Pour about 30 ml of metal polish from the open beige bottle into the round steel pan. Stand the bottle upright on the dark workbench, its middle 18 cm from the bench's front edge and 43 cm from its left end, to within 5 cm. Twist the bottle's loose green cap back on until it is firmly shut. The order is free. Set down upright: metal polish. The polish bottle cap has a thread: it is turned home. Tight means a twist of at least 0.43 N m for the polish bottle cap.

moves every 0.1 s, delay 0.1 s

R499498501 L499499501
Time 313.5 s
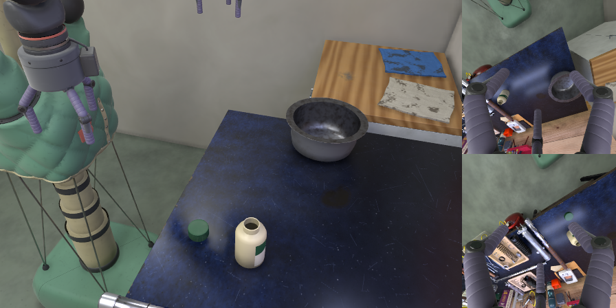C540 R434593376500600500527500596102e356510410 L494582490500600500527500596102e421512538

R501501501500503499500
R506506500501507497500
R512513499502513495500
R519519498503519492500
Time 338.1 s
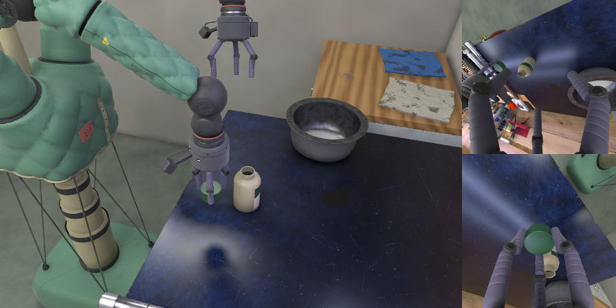C540 R490650398500600500409500541049e414545407 L502618464502591458511541590097e433523535

R529479525500450500500 L511552461480493502500
R534487529500450500500 L512553461480493502500
R538493533500450500500 L511552461481494503500
R537498533500451500500 L509552462482494503500
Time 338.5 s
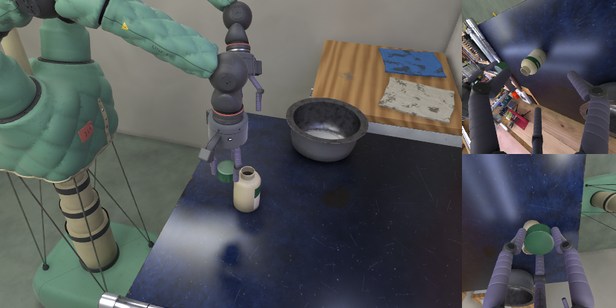C540 R502643408499600500403499475048e421548415 L507639449504577437501563578097e446540528

R529504526500457499500 L506546465485495502500
R518508517500464499500 L503539470487496501500
R507510508500474499500 L500529476491498501500
R502509503500481499500 L499521482493498500500
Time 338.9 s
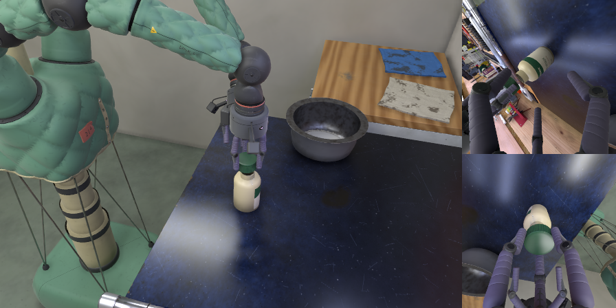C540 R510645416500600500424500435048e427555421 L509654438505567426496574567097e453555523

L499511489496499500500
R499502500500495500500
hold
hold
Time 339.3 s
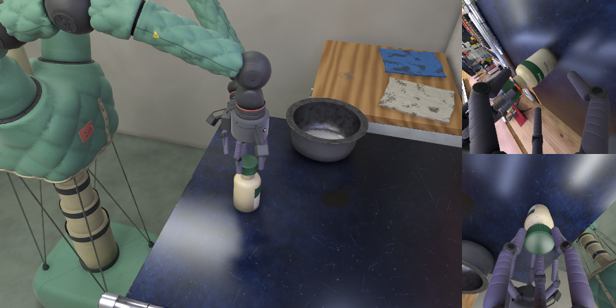C540 R511647416500600500431500428048e428556421 L509657435505564424495577564097e454559521

hold
R498499500
hold
hold
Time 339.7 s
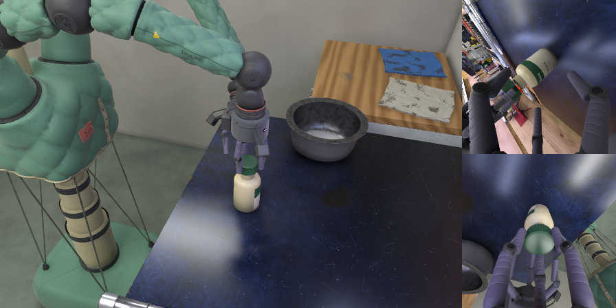C540 R511647416500600500431500428048e428556421 L509657435505564424495577564097e454559521

hold
hold
L498497501
hold
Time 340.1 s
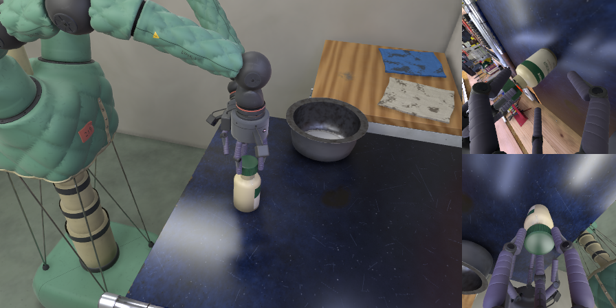C540 R511647416500600500431500428048e428556421 L509657435505564424495577564097e454559521

hold
hold
R499499501
R499500502
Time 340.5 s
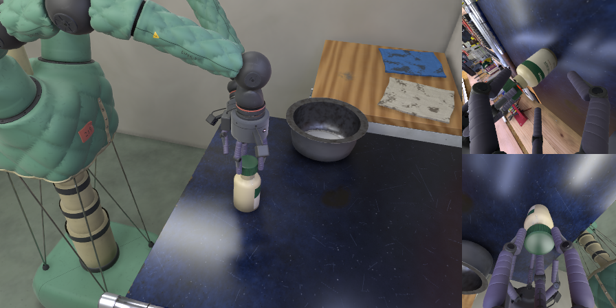C540 R511647416500600500431500428048e428556421 L509657435505564424495577564097e454558521

R499501502
R499501501 L499499499
R499502501 L499505493
R499503500 L499512485
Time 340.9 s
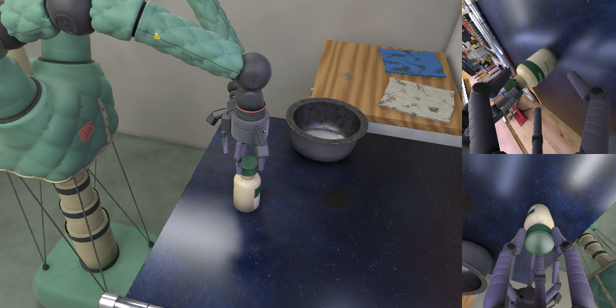C540 R511648416500600500431500428048e428557421 L509657434506564424495577564097e454559521

R499504500 L500519477
R499503500 L500522472
R499502500 L501521473
R498502500 L500518477
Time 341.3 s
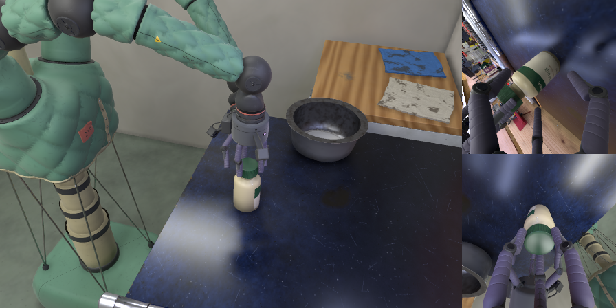C540 R511650416500600500431500428048e428557421 L510665426505564424495576564097e455567514

L500513483
L499509488
L499504494
L499501498
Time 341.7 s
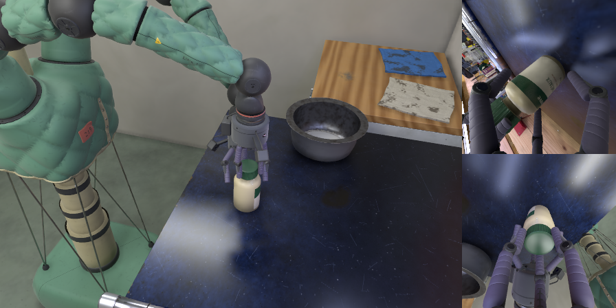C540 R511651416500600500431500428048e428558421 L510669420505564424495576564097e456572510

R499498501
L498498501500500500475
L499498501
hold
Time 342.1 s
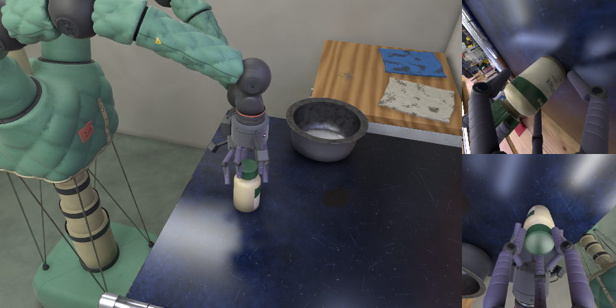C540 R511651416500600500431500428048e428558421 L510669420505564424495576564097e456572510

hold
hold
hold
hold
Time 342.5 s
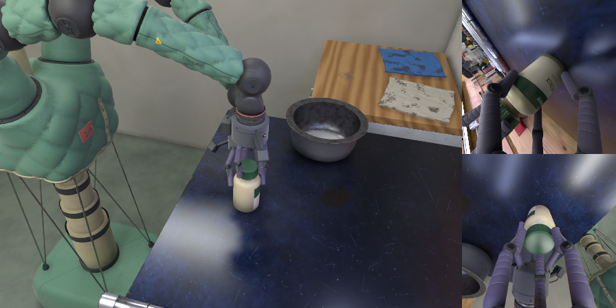C540 R511651416500600500431500428048e428558421 L510669420505564424495577564079e456572510

hold
hold
hold
hold
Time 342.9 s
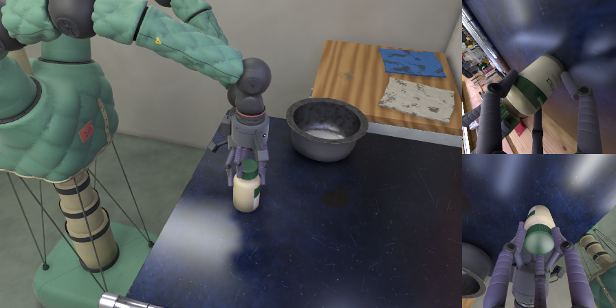C540 R511651416500600500431500428048e428558421 L510669420505564424495577564079e456572510

hold
hold
hold
hold
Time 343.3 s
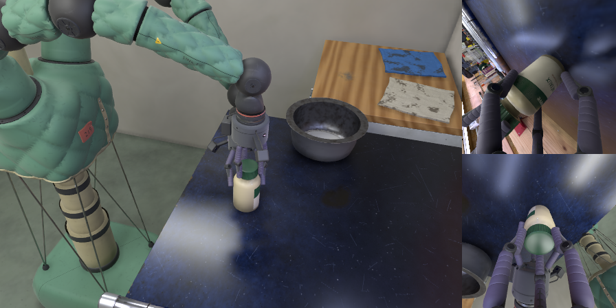C540 R511651416500600500431500428048e428558421 L510669420505564424495577564079e456572510

hold
hold
hold
hold
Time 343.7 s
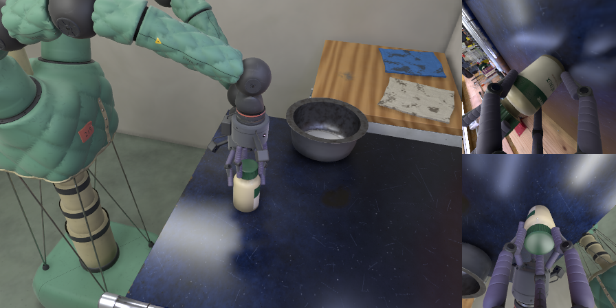C540 R511651416500600500431500428048e428558421 L510669420505564424495577564079e456572510

hold
hold
hold
hold
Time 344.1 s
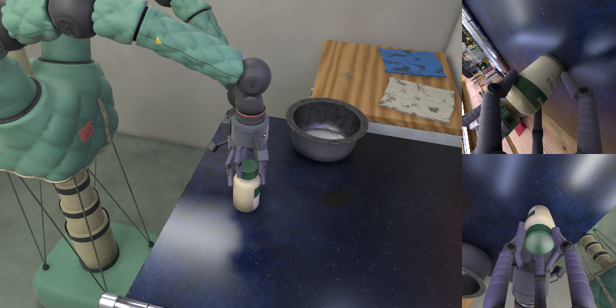C540 R511651416500600500431500428048e428558421 L510669420506564424495577564079e456572510

hold
hold
hold
hold
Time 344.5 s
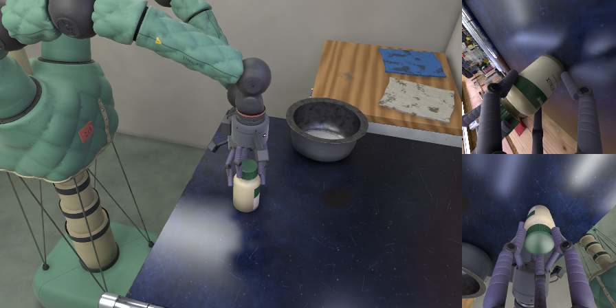C540 R511651416500600500431500428048e428558421 L510669420506564424495577564079e456572510

hold
hold
hold
hold
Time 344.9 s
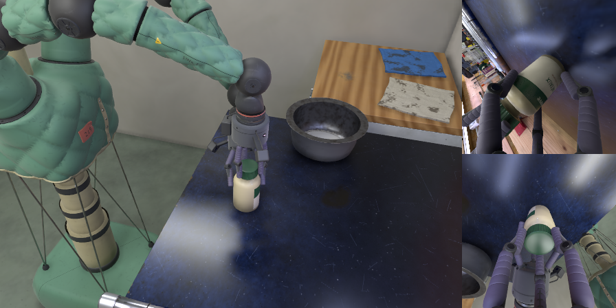C540 R511651416500600500431500428048e428558421 L510669420506564424495577564079e456572510

hold
hold
hold
hold
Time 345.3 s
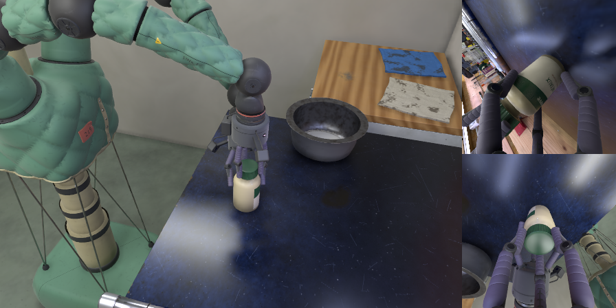C540 R511651416500600500431500428048e428558421 L510669420506564424495577564079e456572510

hold
hold
hold
hold
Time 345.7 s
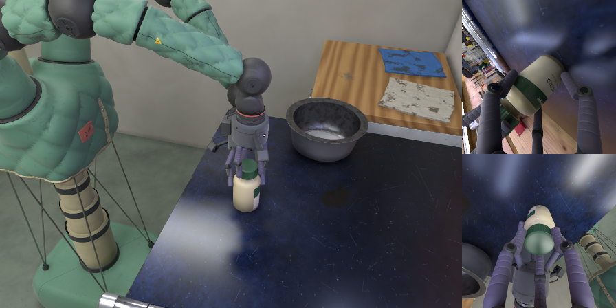C540 R511651416500600500431500428048e428558421 L510669420506564424495577564079e456572510

hold
hold
hold
hold
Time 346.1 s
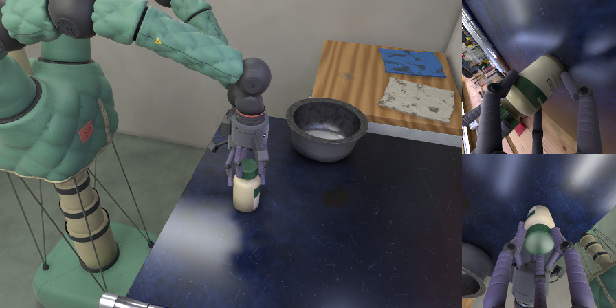C540 R511651416500600500431500428048e428558421 L510669420506564424495577564079e456572510

hold
hold
hold
hold
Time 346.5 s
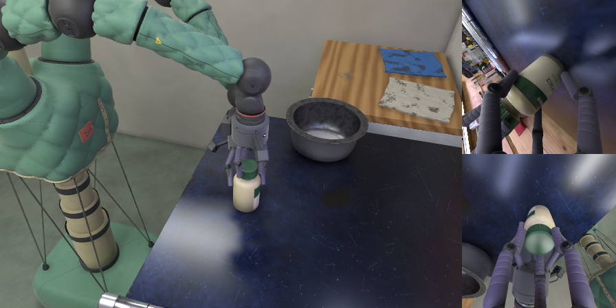C540 R511651416500600500431500428048e428558421 L510669420506564424495577564079e456572510

hold
hold
hold
hold
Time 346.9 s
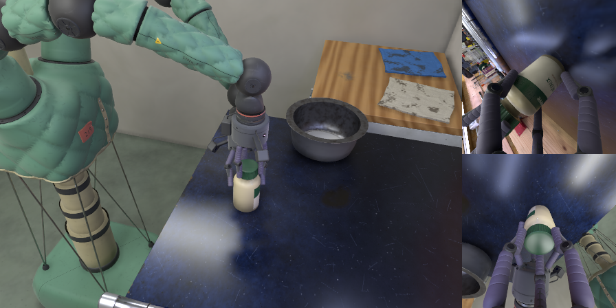C540 R511651416500600500431500428048e428558421 L510669420506564424495577564079e456572510

hold
hold
R499501501
R499505501
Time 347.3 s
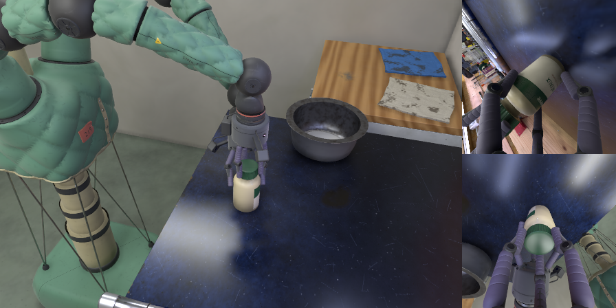C540 R511651416500600500431500428048e428558421 L510669420506564424495577564079e456572510

R499507501
R498506501500501500500
R499505500500511499500
R499504500500522499500
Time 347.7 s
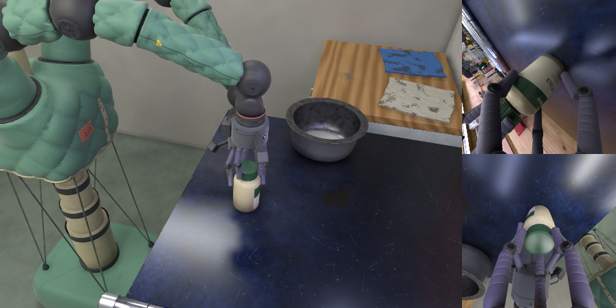C540 R511652416500600500429500430048e429559421 L510669420506564424495577564079e456572510

R499504500500535500500
R499503500500544500500
R499503501500549500500
R499503501500551499500
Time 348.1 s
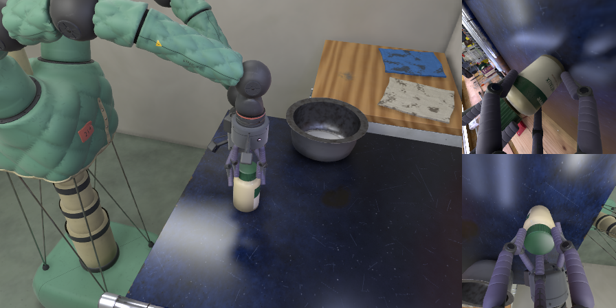C540 R511652416500600500405500470048e429559421 L510669420506564424495577564079e456572510

R499503501500551499500
R499502501500551499500
R499502501500551500500
R500502501500551500500
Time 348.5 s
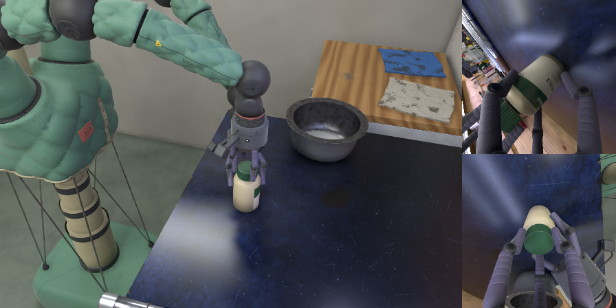C540 R510652416500600500402500522048e429559421 L510669420506564424495577564079e456572510

R500502501500551499500
R499502501500551499500
R499502501500552499500
R500502501500552499500
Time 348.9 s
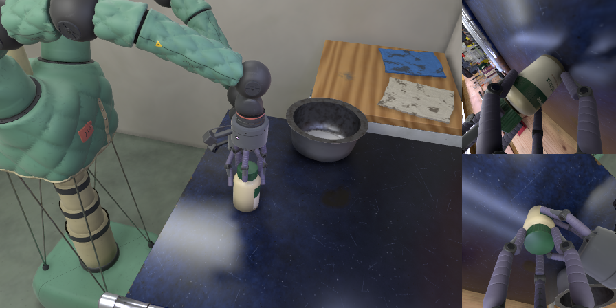C540 R510652416499600500438500579048e429559421 L510669420506564424495577564079e456572510

R500502501500551499500
R500502501500551499500
R500502501500551499500
R500502501500551499500
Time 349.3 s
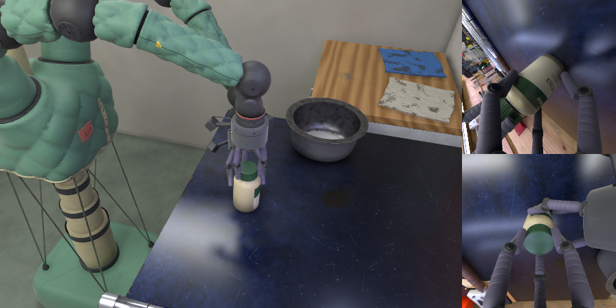C540 R510652416499600500494500600048e429560421 L510669420506564424495577564079e456572510

R500502500500551499500
R500502500500551499500
R500502500500552499500
R500502500499552499500
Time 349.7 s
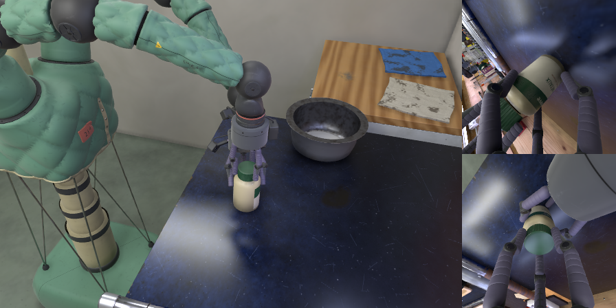C540 R510652416499600500552500585048e429560421 L510669420506564424495576564079e456572510

R500502500499551499500
R500501500499551499500
R500501500500551499500
R500501500500551499500
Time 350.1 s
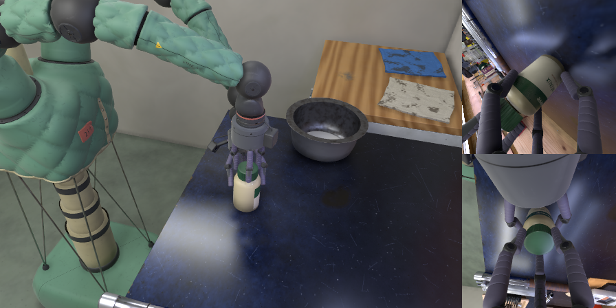C540 R510652416499600500592501540048e428561421 L510669420506564424495576564079e456572510

R499502500499551499500
R499502500499551499500
R500502500499548499500
R500501500500543499500
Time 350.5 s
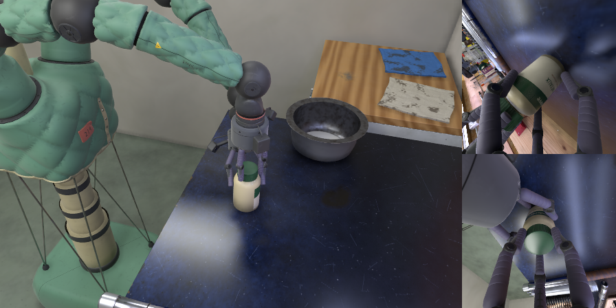C540 R510653416499600500599501489048e428561421 L510669420506564424495577564079e456572510

R500502500500536499500
R499502500500530499500
R499502500500524499500
R499502500500520499500
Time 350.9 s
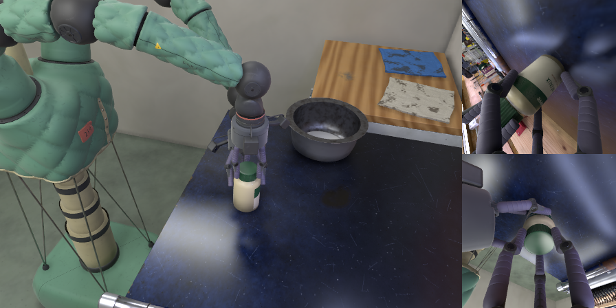C540 R510653416500600500584500446048e428561421 L510669420506564424495576564079e456572510

R500502500500517500500
R500502500500516500500
R499502500500515499500
R499502500499515499500
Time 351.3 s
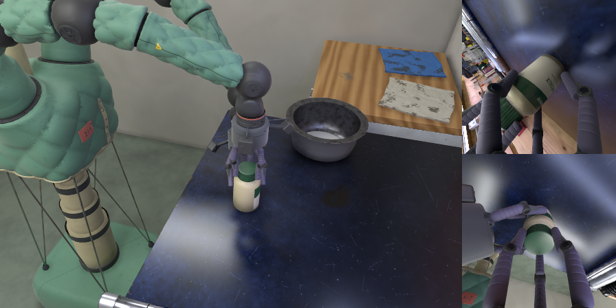C540 R511653416499600500572501431048e428562422 L510669420505565424495576564079e456572510

R499502500499515499500
R500502500500517500500
R499498500500497500500 L499498500500498500500
hold
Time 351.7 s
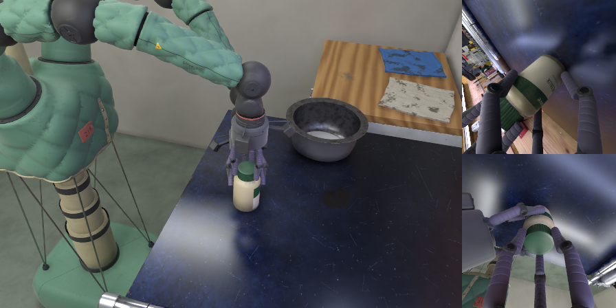C540 R511653416499600500566501425048e428561422 L510669420503564424497577564079e456573510

hold
hold
hold
R499499500500500500513 L499499501500501500516
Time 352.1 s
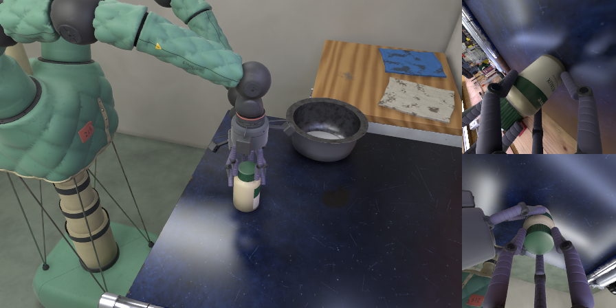C540 R511653416499600500570501429048e428561422 L510669420505564424496576564079e456572510

hold
hold
hold
R498499501
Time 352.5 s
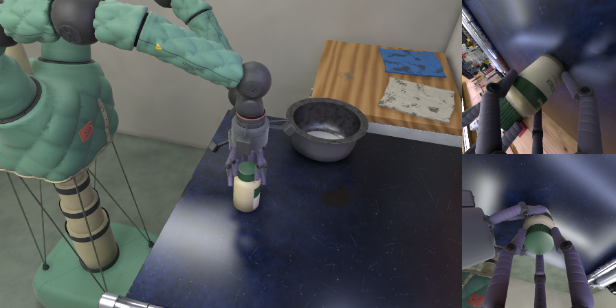C540 R511653416499600501570501429048e428561421 L510669420505565424496576564093e456573510

L499497501
R498498501
hold
R499495501 L498497502
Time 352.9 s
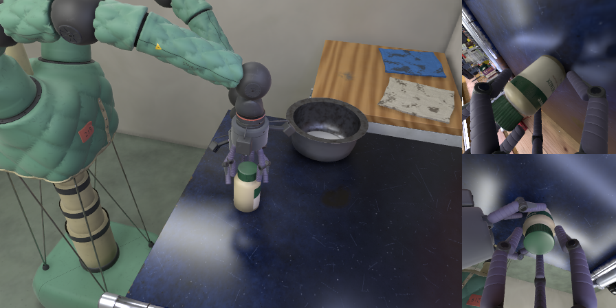C540 R510653416499600500570501429061e428561421 L510669420505564424496576564095e456572510

R499487501 L498493508
R499474501 L498486515
R498457501 L498476525
R498446501 L497470531
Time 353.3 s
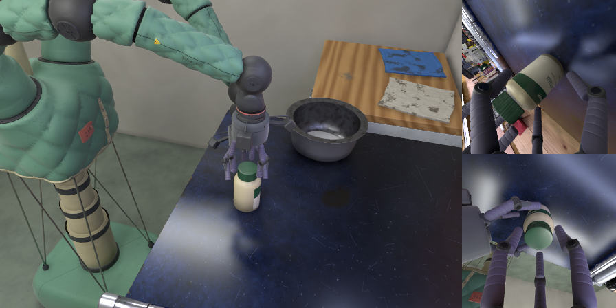C540 R511646416499600500570501429061e427558422 L510666424505564424496576564095e455568513

R498444501 L496470532
R498452501 L496474529
R499463501500500500500 L498480522
R499474501 L499485515
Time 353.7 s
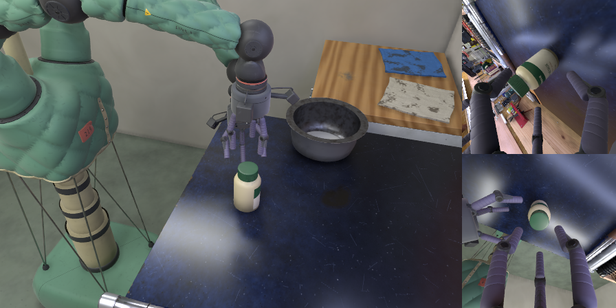C540 R510629416499600500570501429061e424550423 L509657435505564424496577564095e454559521

R499483500 L498492509
hold
hold
hold
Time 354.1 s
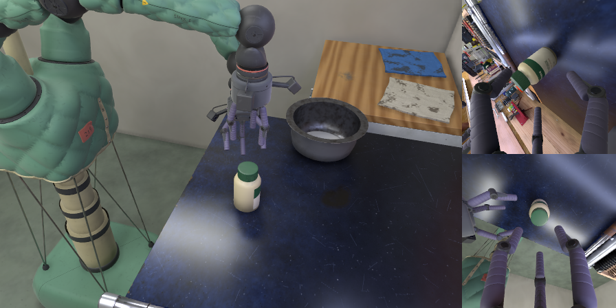C540 R510625416500600500570501429061e424549423 L509655437505564424496576564095e453557523

L499498500
hold
hold
hold
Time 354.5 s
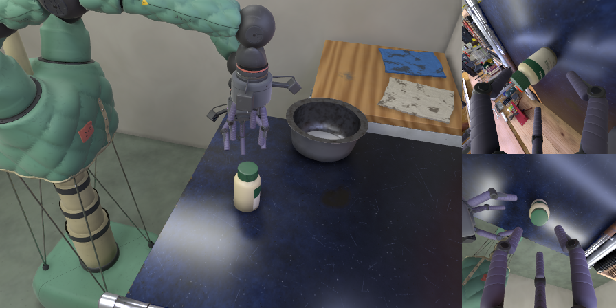C540 R511625416500600500570501429061e424549423 L509655437505564424496576564095e453557523

hold
hold
hold
hold
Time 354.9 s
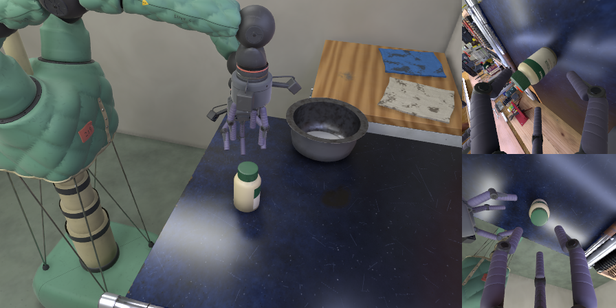C540 R510625416500600500570501429061e424549423 L509655437505564424496576564095e453557523

hold
hold
hold
hold
